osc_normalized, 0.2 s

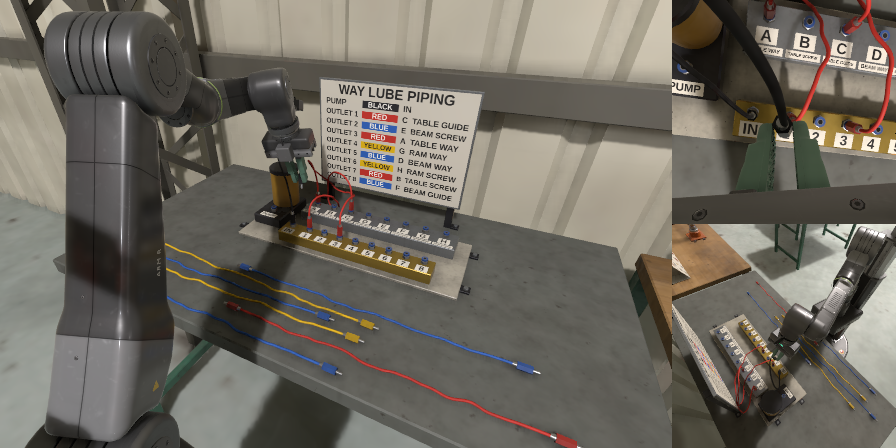R 679 167 990, 28 -4 -96, 28 -95 12, 13. Base. Camera 27 -307 1356, 74 42 -53, 49 -87 0

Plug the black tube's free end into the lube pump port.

[0.056, 0.249, 0.007, 0.098, -0.164, -0.126, 0.99, 0.000, 0.000, 0.000]
